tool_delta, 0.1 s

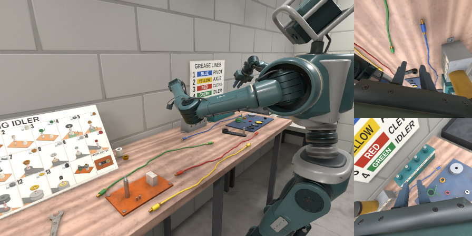R 399 186 1329, -25 75 61, 97 17 19, 21. L 77 313 1035, 42 88 20, -23 -11 97, 32. Base. Camera 451, -1 29 96, 100 3 0

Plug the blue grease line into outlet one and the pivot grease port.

R502511523490501511500 L491508526511512492500
